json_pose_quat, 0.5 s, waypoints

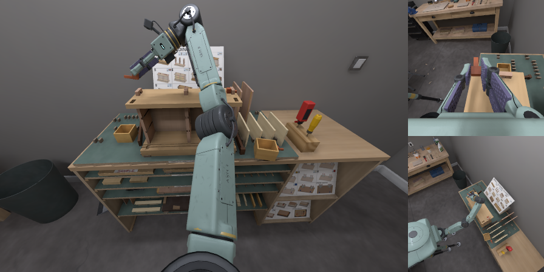R 780 202 403, -21 81 -54, 98 14 -16, 21. Base. Camera 243 -5 509, 80 -4 -60, -6 -100 0
{"arm": {"position": [0.780, 0.202, 0.403], "rotation": [0.403, -0.601, -0.640, -0.257], "gripper": 0.021}, "base": [0.000, 0.000, 0.000]}

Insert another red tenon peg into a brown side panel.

{"arm": {"position": [0.846, 0.182, 0.336], "rotation": [0.279, -0.653, -0.647, -0.278], "gripper": 0.000}}
